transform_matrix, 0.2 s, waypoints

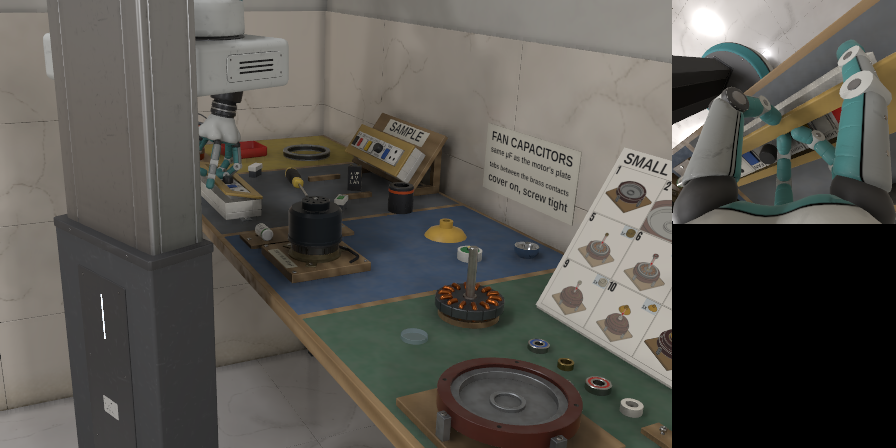R 337 348 57, -21 7 -97, 91 -36 -22, 19, tips 0 -19 132, 89 -29 145, 10 14 132, -10 14 132, -97 -32 142. Base. Camera -742 -1060 544, 69 64 -32, 68 -73 2
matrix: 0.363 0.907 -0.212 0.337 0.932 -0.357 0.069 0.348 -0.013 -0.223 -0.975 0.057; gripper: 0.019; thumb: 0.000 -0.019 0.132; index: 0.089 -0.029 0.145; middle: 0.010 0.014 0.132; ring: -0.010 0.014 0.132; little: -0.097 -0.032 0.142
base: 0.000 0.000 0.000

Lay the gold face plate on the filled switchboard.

matrix: 0.363 0.907 -0.213 0.334 0.932 -0.357 0.069 0.350 -0.014 -0.224 -0.975 0.056; gripper: 0.004; thumb: 0.000 -0.013 0.129; middle: 0.010 0.010 0.130; ring: -0.009 0.009 0.129; little: -0.099 -0.032 0.141
base: 0.000 -0.001 0.000
